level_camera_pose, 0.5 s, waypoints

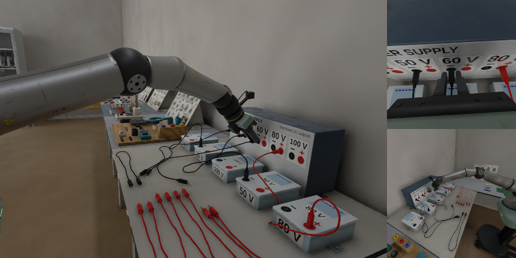R 233 247 838, 63 72 28, 42 -2 -91, 19. Base. Camera 375, 1 25 97, 100 -3 0
R558562460563572528542498409019 B500500500

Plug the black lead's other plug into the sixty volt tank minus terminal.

R554558458563573527541498409019
